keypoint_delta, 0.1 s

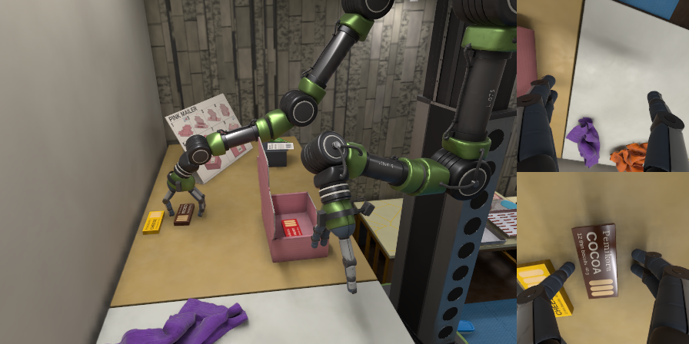R -270 626 1016, 1 100 0, 100 -1 0, 81, tips 0 -50 145, 12 48 146, -12 48 147. L 143 501 591, 0 100 0, 28 0 -96, 126, tips 0 75 146, 12 -74 146, -12 -74 147. Base. Camera 643, -2 43 90, 100 4 0

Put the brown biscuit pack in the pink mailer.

R500501500495499499504500500t500500500i500501500m500501500 L501500500500500500500499500t500499500i500500500m500500500 B500500500
